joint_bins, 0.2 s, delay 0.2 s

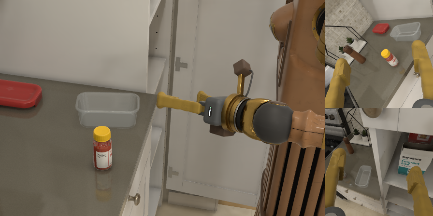R joints 161 44 66 142 68 54 113, 393 -83 1380, 86 36 -35, 25 -91 -32, 100. L joints 94 126 79 136 -35 -25 92, 343 379 1178, 80 -54 -26, -60 -72 -35, 100. Torso joints 506. Camera 255 1246 1768, 12 -81 -58, -98 -18 4

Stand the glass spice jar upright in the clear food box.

128 128 128 128 128 128 128 255 132 123 124 127 133 135 130 255 128
